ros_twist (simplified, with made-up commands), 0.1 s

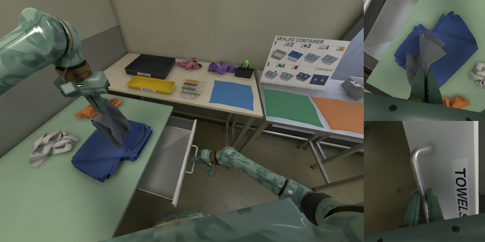R 390 -127 710, 30 65 -70, 29 64 71, 12. L 483 205 1080, 0 2 -100, 1 100 2, 3. Base. Head -10 50. Camera 142 -13 1371, 63 -11 -77, -17 -98 0

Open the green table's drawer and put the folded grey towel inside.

right_twist: {linear: {x: -0.034, y: -0.065, z: 0.000}, angular: {x: 0.00, y: 0.00, z: 0.00}}
right_gripper: {position: 0.008}
left_twist: {linear: {x: 0.000, y: 0.000, z: 0.000}, angular: {x: 0.00, y: 0.00, z: 0.00}}
left_gripper: {position: 0.005}
cmd_vel: {linear: {x: 0.000, y: 0.000}, angular: {z: 0.00}}
head: {pan: 0.00, tilt: 0.00}
